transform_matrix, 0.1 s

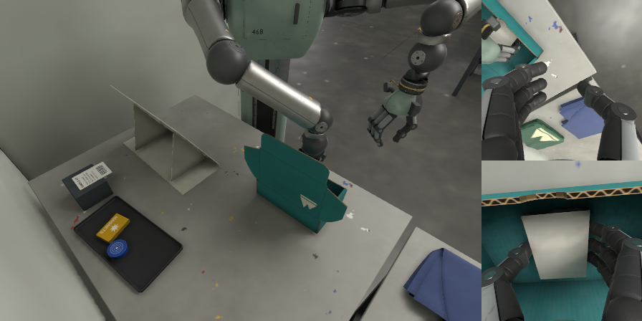R 445 89 821, 0 -2 -100, 69 73 -1, 71, tips 0 -48 145, 23 41 146, 0 41 147, -23 41 147. L 433 309 1056, 9 -8 -99, -3 100 -8, 40, tips 0 30 145, 23 -28 146, 0 -28 146, -23 -28 146. Base. Camera 1036 -111 1583, -71 -1 -71, 1 100 -3
right matrix: -0.728 0.686 0.002 0.445 0.686 0.728 -0.016 0.089 -0.013 -0.011 -1.000 0.821; gripper: 0.071; thumb: 0.000 -0.048 0.145; index: 0.023 0.041 0.146; middle: 0.000 0.041 0.147; ring: -0.023 0.041 0.147
left matrix: -0.996 -0.031 0.086 0.433 -0.038 0.996 -0.078 0.309 -0.083 -0.081 -0.993 1.056; gripper: 0.040; thumb: 0.000 0.030 0.145; index: 0.023 -0.028 0.146; middle: 0.000 -0.028 0.146; ring: -0.023 -0.028 0.146
base: 0.000 0.000 0.000

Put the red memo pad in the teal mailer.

right matrix: -0.728 0.686 0.002 0.445 0.686 0.728 -0.017 0.090 -0.013 -0.011 -1.000 0.821; gripper: 0.072; thumb: 0.000 -0.049 0.145
left thumb: 0.000 0.030 0.144
